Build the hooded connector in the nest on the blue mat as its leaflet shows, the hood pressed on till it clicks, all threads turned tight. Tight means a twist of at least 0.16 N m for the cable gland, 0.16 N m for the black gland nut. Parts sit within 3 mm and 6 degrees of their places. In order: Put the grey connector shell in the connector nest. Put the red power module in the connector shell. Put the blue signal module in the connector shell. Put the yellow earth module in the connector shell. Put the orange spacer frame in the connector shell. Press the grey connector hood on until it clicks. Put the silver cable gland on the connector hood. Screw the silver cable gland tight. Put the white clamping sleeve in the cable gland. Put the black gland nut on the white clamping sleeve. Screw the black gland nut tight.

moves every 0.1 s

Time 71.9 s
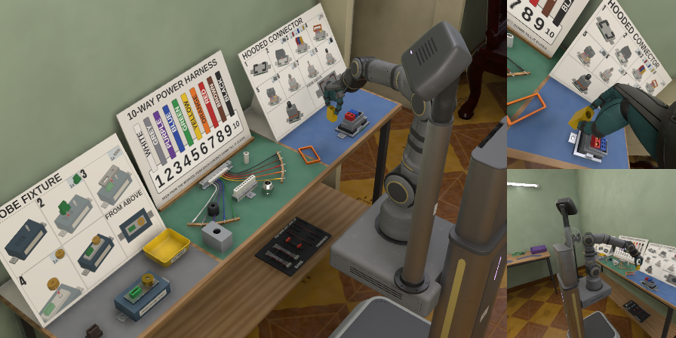C539 R558801699500600498440501580012t514523604i512558605m505538552e604735610

R548504554501483500500
R544505551502484499500
R538507545502486500500
R527512532501489500500
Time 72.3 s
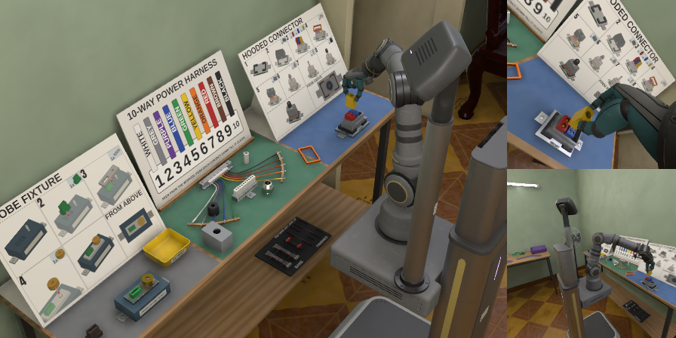C539 R574803717500600499426501567012t513523604i512558605m505538552e591737627

R517516518
R507513508
R502506502501499500500t500518494
hold
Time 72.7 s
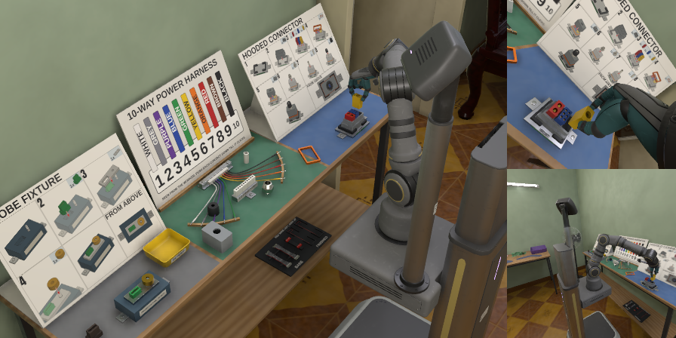C539 R578807722500600499422500562012t513523604i512558605m505538552e588740634

R499500500
hold
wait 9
R500500500
R501502499499499500500
